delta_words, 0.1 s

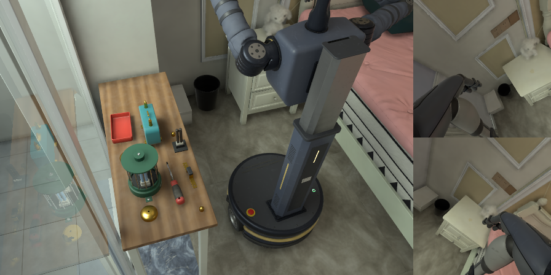R 510 832 1511, 0 100 0, -35 0 94, 96, tips 15 -12 123, 21 106 124, 4 106 125, -13 107 122, -28 104 102. L 284 743 1515, 0 100 0, 35 0 -93, 96, tips 15 12 123, 21 -106 124, 4 -106 125, -13 -107 122, -28 -104 102. Base. Camera 1124, 1 77 64, 100 -1 0

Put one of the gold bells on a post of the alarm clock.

R left 1 away 1 L left 1 away 1 tipaway 0 B502500517
